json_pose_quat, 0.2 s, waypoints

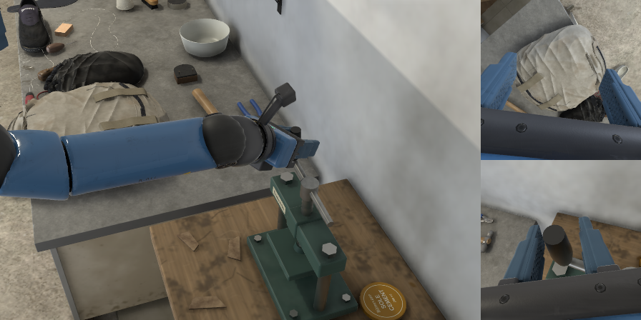R 738 -626 1074, 82 -26 -51, -31 -95 0, 41. L 637 -22 1176, 0 0 -100, 0 100 0, 94. Camera 24 -858 1689, 67 33 -66, 44 -90 0
{"right": {"position": [0.738, -0.626, 1.074], "rotation": [0.078, 0.859, -0.134, 0.487], "gripper": 0.041}, "left": {"position": [0.637, -0.022, 1.176], "rotation": [0.000, 0.000, -1.000, 0.000], "gripper": 0.094}}

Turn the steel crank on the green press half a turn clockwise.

{"right": {"position": [0.738, -0.625, 1.074], "rotation": [0.078, 0.859, -0.133, 0.488]}}
